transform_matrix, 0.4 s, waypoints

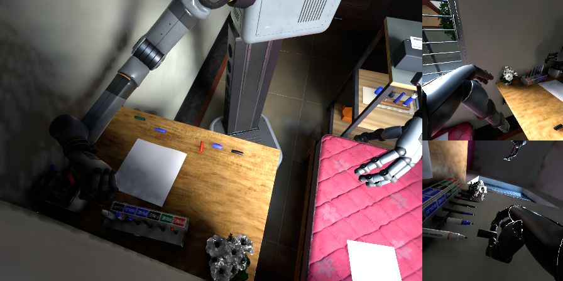R 474 -618 192, 92 -21 -34, 32 91 29, 4, tips 17 31 108, 25 59 109, 6 44 68, -13 41 60. L 522 45 265, -21 -60 -77, -83 52 -18, 96, tips 17 13 122, 29 -106 123, 6 -107 125, -18 -107 121. Base. Camera 686 -356 754, -50 10 -86, 21 98 -1
right matrix: -0.244 0.316 0.917 0.474 0.368 0.905 -0.213 -0.618 -0.897 0.285 -0.337 0.192; gripper: 0.004; thumb: 0.017 0.031 0.108; index: 0.025 0.059 0.109; middle: 0.006 0.044 0.068; ring: -0.013 0.041 0.060
left matrix: -0.515 -0.832 -0.206 0.522 -0.606 0.523 -0.599 0.045 0.606 -0.184 -0.774 0.265; gripper: 0.096; thumb: 0.017 0.013 0.122; index: 0.029 -0.106 0.123; middle: 0.006 -0.107 0.125; ring: -0.018 -0.107 0.121
base: 0.000 0.000 0.000

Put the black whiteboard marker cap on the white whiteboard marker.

right matrix: -0.154 0.337 0.929 0.488 0.410 0.877 -0.250 -0.630 -0.899 0.343 -0.273 0.184; gripper: 0.000; thumb: 0.018 0.034 0.107; index: 0.025 0.056 0.107; ring: -0.013 0.041 0.061
left matrix: -0.513 -0.833 -0.207 0.522 -0.606 0.523 -0.599 0.045 0.607 -0.182 -0.773 0.265
